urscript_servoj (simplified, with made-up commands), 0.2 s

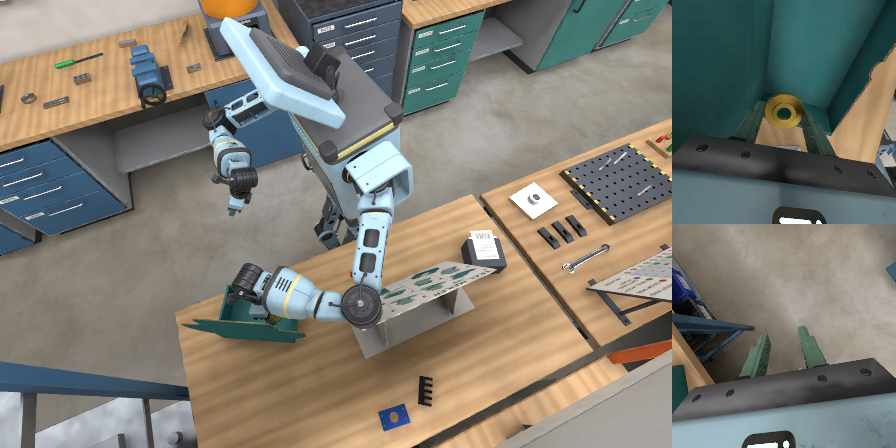R joints 79 22 -85 117 48 -111 117, 405 -94 129, 39 -25 -89, -50 -87 2, 40. L joints 87 57 -85 107 76 -97 16, 424 346 129, -5 22 -98, -56 -81 -15, 52. Torso joints 509. Base. Camera 346 689 1151, -21 -45 -87, -88 48 -4
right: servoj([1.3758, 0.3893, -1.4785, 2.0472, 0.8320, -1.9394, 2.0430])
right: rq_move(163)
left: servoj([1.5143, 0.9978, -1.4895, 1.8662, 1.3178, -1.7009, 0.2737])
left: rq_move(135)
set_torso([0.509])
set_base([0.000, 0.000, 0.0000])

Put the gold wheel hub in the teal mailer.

left: servoj([1.4510, 0.9773, -1.5107, 1.8317, 1.2637, -1.6383, 0.2751])
left: rq_move(157)
set_base([0.000, 0.000, 0.0003])
